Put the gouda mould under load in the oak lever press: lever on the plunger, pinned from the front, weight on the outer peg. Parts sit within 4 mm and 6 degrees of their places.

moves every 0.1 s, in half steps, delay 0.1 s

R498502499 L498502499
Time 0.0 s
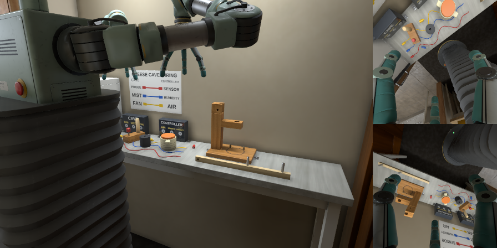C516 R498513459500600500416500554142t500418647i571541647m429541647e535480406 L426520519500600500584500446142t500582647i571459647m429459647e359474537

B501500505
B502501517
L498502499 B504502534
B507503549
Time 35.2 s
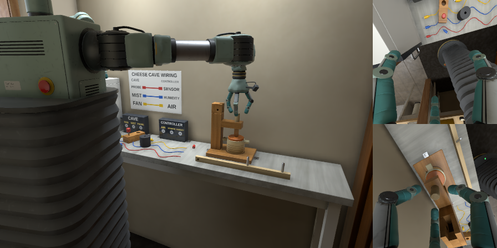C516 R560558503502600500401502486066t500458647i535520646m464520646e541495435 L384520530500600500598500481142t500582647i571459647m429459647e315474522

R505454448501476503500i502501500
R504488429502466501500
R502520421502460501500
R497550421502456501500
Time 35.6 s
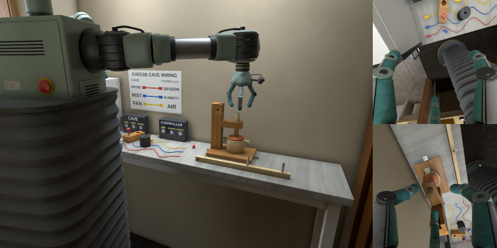C516 R561551494501600501404501472071t500456647i537522646m462522646e542493427 L384520530500600500598500480142t500582647i571459647m429459647e315474522

R496568425501452503500
R493584430499452502500
R491592433500452500500
R489600437500454500500
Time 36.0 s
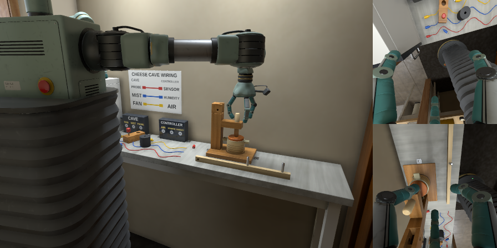C516 R560563482500600501416500446071t500456647i538522646m462522646e542496415 L384520530500600500598500481142t500582647i571459647m429459647e315474522

R487604440500454500500
R487608445500454500500
R487610449500454500500
R488608455500456500500
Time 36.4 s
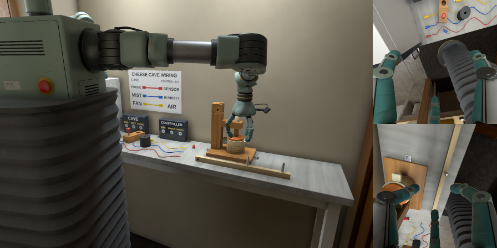C516 R559581472499600500434500425071t500456647i538522646m462522646e542498408 L384520530500600500598500481142t500582647i571459647m429459647e315474522

R489600462501460498500
R492582473501468498500
R492562482501476498500
R494536490
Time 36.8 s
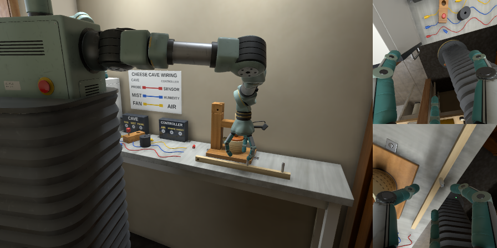C516 R557597467500600500452500412071t500456647i538522646m462522646e542500409 L384520530500600500598500481142t500582647i571459647m429459647e315474522

hold
R497504496500498500500
R498500499
hold
hold
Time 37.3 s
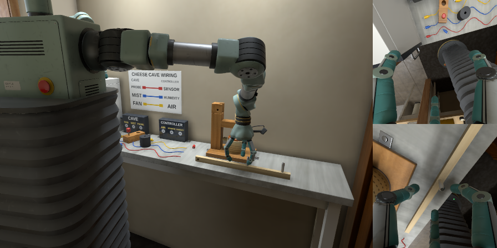C516 R557600466500600500456500410071t500456647i538522646m462522646e542501410 L384520530500600500598500481142t500582647i571459647m429459647e315474522

R497520501
R497540501
R498552499
R498548499
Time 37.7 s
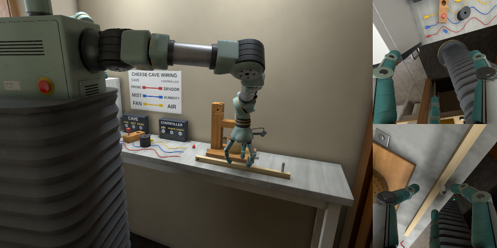C516 R557604466500600500456500410071t500456647i538522646m462522646e542502412 L384520530500600500598500481142t500582647i571459647m429459647e315474522

R498532499501500498500
hold
hold
hold
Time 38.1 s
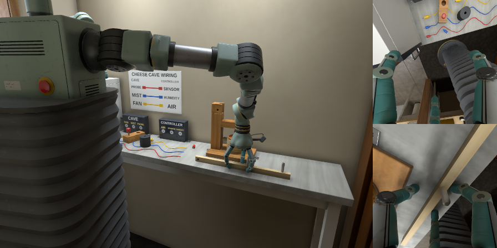C516 R557609466500600500456500410071t500456647i538522646m462522646e542504415 L384520530500600500598500480142t500582647i571459647m429459647e315474522

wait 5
R499500497
hold
hold
R498500499
hold
hold
Rt500509502i495497502m505497502
Rt500505503i496497502m504498502
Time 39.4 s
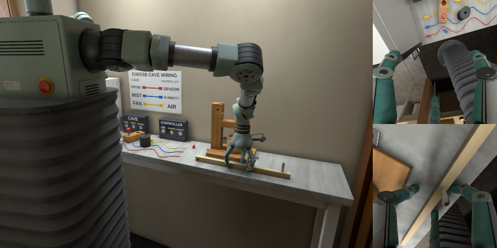C516 R557609466500600500456500410071t500456647i538522646m462522646e542504415 L384520530500600500598500481142t500582647i571459647m429459647e315474522

Rt500505503i496497502m504498502
Rt500506502i495497501m506497501
Rt500507502i494496501m507496501
Rt500509501i493496500m507496500
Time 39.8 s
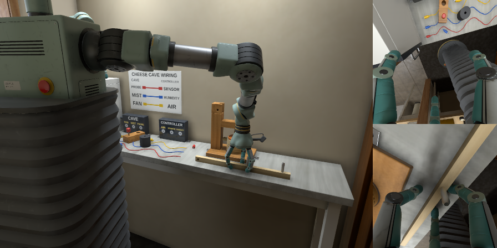C516 R557609466500600500456500410057t500465650i532518649m468519649e542504415 L384520530500600500598500481142t500582647i571459647m429459647e315474522

Rt500510500i492496500m508495500
Rt500512499i492496499m508495499
Rt500512498i492496499m508495499
Rt500513497i492495498m509495497
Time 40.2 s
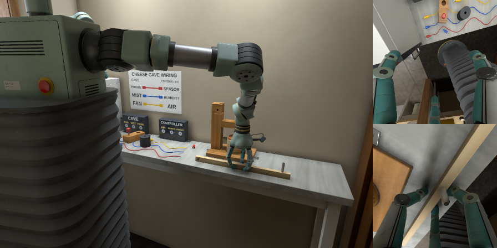C516 R557609466500600500456500410036t500477650i524514648m476514649e542504415 L384520530500600500598500481142t500582647i571459647m429459647e315474522

Rt500513497i492495499m509494497
Rt500513496i492495498m510494496
Rt500515494i493494497m508492496
Rt500517492i492491496m507490496
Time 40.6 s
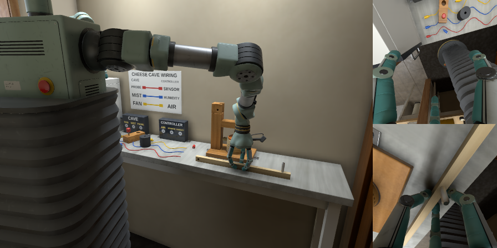C516 R557609466500600500456500410023t500484650i518513648m483513647e542504415 L384520530500600500598500481142t500582647i571459647m429459647e315474522

R497488496t500518490i493488495m506488496
R496466498t500519490i494487495m505487496
R498442499t500519490
R500424500499498502500
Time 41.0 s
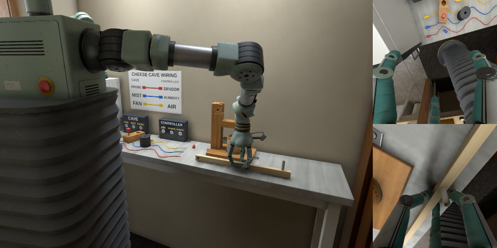C516 R557606466500600500456500410022t500485649i517513648m483513647e542504414 L384520530500600500598500480142t500582647i571459647m429459647e315474522

R507410504
R519396508
R534386512497498501500
R550384513497496501500
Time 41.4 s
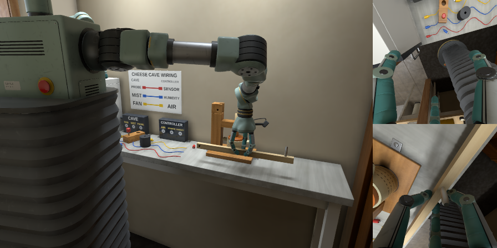C516 R559591467500600500457500410022t500485649i517513648m483512647e542500408 L384520530500600500598500481142t500582647i571459647m429459647e315474522

R562388516
R571394516500496500500
R576400519501496498500
R580404521501496498500
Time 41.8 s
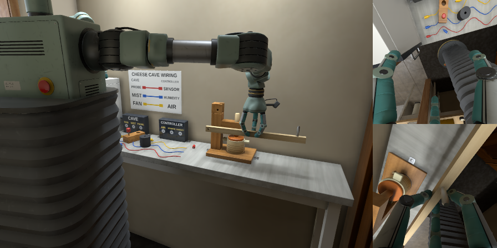C516 R570572470499600499459499409022t500485649i517513648m483512647e542497407 L384520530500600500598500481142t500582647i571459647m429459647e315474522

R582408529500498496500
R584412539499500493500
R577422551497502489500e497478606 Le500498500
R566436559495504488500
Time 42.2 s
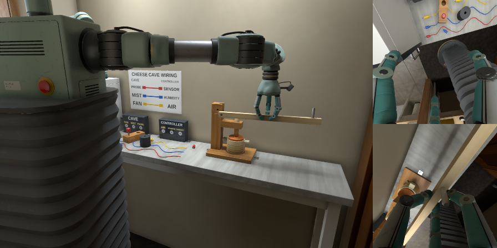C516 R585556475502600499460500408022t500485649i517513648m483512647e542496416 L384520530500600500598500480142t500582647i571459647m429459647e315474522

R550452559494506485500
R534468550496506486500
R520482534497504489500
hold
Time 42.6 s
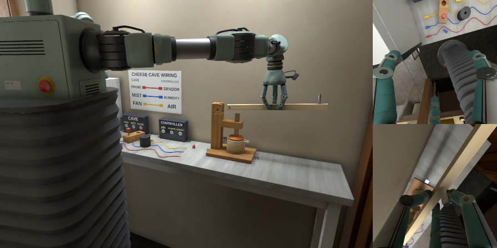C516 R594548485508600496457500410022t500485649i517513648m483512647e541492434 L384520530500600500598500481142t500582647i571459647m429459647e315474522

hold
R498498499
hold
hold
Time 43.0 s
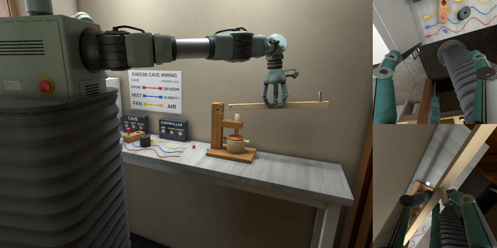C516 R595548486510599496456500410022t500485649i517513648m483512647e540492437 L384520530500600500598500480142t500582647i571459647m429459647e315474522

hold
hold
hold
R495498497
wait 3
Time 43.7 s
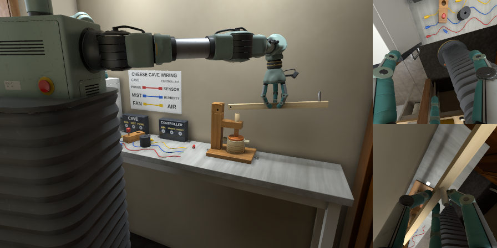C516 R595548486510599496457500410022t500485649i517513648m483512647e540492437 L384520530500600500598500481142t500582647i571459647m429459647e315474522

R488510500501500503500
R482522504
R476526507503500504500
R473522508
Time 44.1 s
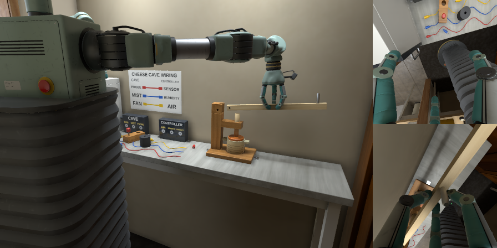C516 R593550487509600496457500410022t500485649i517513648m483512647e540493437 L384520530500600500598500481142t500582647i571459647m429459647e315474522

R473512508
R473506508
R472502510
R469502511
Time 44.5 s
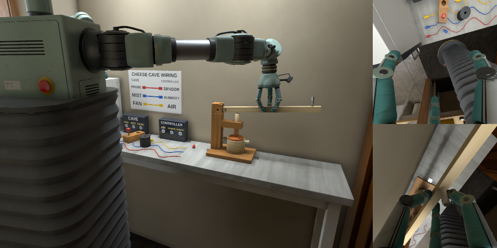C516 R589552489508600497457501410022t500485649i517513648m483512647e541494435 L384520530500600500598500480142t500582647i571459647m429459647e315474522

R464504512
R461504513501500503500
R466510511502500505500
R475514509504500509500
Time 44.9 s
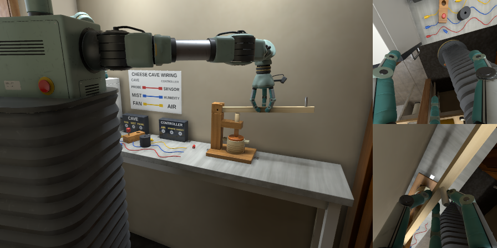C516 R584553491507600497457500410022t500485649i517513648m483512647e541494433 L384520530500600500598500481142t500582647i571459647m429459647e315474522

R486520504505500512500
R493520501507500513500
R496514498
hold
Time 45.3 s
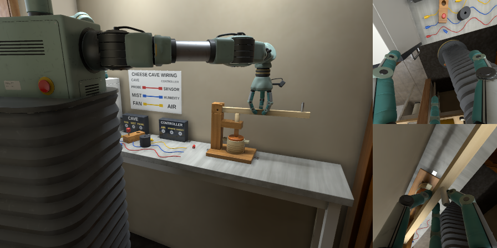C516 R582557492501600500456500410022t500485649i517513648m483512647e541496434 L384520530500600500598500481142t500582647i571459647m429459647e315474522

hold
hold
R496502498t500510496i497494498m503494498
Rt500501500i499500500m500500501
Rt500498500i501501500m499501500
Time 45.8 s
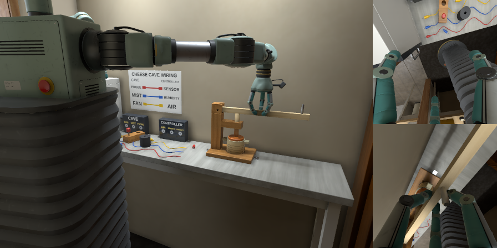C516 R582557492500600501457500410022t500485649i517513648m483513647e541496434 L384520530500600500598500480142t500582647i571459647m429459647e315474522

Rt500497500i503501500m497501500
R496502498t500497499i504501499m496501499
R496498498t500490498i507502499m492503499
R496476498t500484497i513505499m486505499
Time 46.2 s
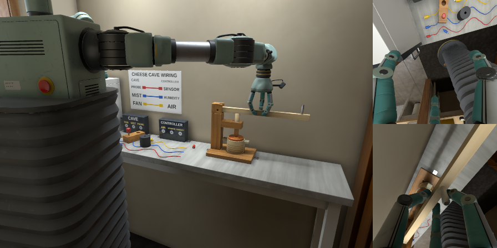C516 R582557492500600501457500410028t500482649i519514648m482514647e541496434 L384520530500600500598500481142t500582647i571459647m429459647e315474522

R495450497t500479498i518508500m481509500
R490428497t500482499i516507500m484507500
R479422497t500489500i508504500m491504500
R448422499501500503500t500496500i502501500m498500500
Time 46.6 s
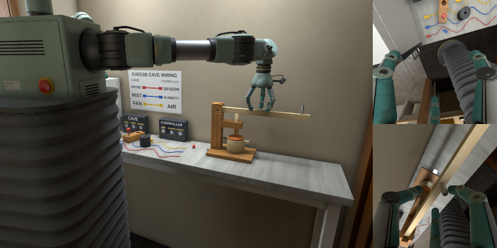C516 R581551492500600501457500410065t500461647i535521647m465521647e541494434 L384520530500600500598500481142t500582647i571459647m429459647e315474522

R417428507503498504500
R388446517504496505500
R372470526505496507500
R364492535503496506500
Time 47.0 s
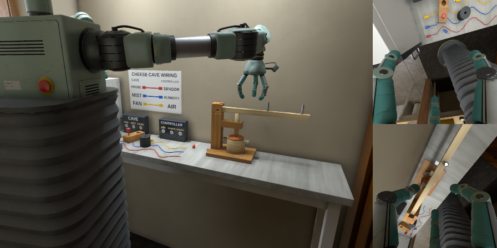C516 R570538494498600502457501410070t500457647i537522647m463522647e542490429 L384520530500600500598500481142t500582647i571459647m429459647e315474522

R365506543502496508500
R365516547501494507500
R366522550501494507500
R367526551500494504500
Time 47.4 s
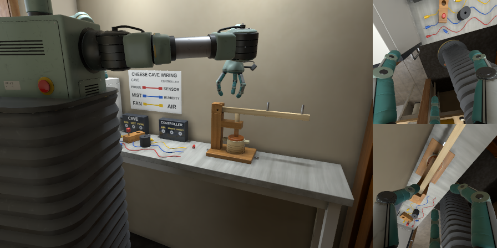C516 R548538501495600504460502408070t500457647i537522647m463522647e541491430 L384520530500600500598500481142t500582647i571459647m429459647e315474522

R369530552500494504500e487508561
R371536553500494504500e484508567
R372540551
R374544552498496504500
